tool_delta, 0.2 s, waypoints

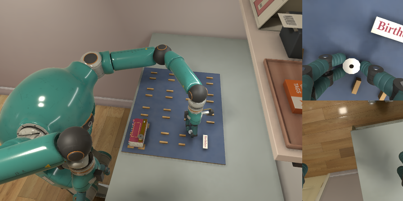R -163 681 321, 0 100 0, 27 0 96, 126, tips 0 -75 146, 12 74 147, -12 74 147. L 178 910 719, 0 100 0, 10 0 -99, 19, tips 0 19 146, 12 -18 147, -12 -17 147. Base. Camera 1754, 0 70 71, 100 0 0

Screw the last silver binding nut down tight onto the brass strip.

R500500500 L500500500500500500483t500485493i500510496m500511495 B500500500
